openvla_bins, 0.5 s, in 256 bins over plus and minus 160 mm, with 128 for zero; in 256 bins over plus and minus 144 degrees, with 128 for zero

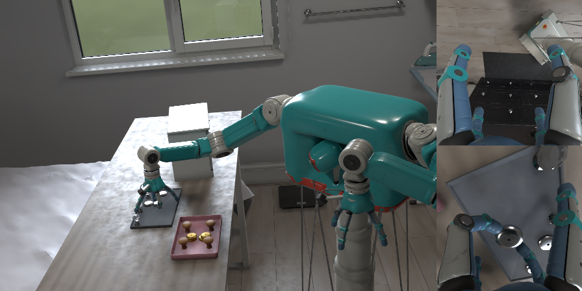R -233 229 2043, 10 90 41, -36 -35 86, 32, tips 0 -22 111, 84 0 118, 0 23 110, -79 0 120. L 355 220 1351, 12 91 40, -68 -21 70, 126, tips 0 73 123, 73 0 123, 0 -73 123, -73 0 123. Base. Camera 1065, -11 -91 -41

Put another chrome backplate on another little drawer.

126 113 121 128 128 128 36 128 128 128 124 128 130 128 128 128 129 128 129 128 128 128 128 128 128 255 128 128 128 128 128 128 128 128 128 128 128 128 128 128 128
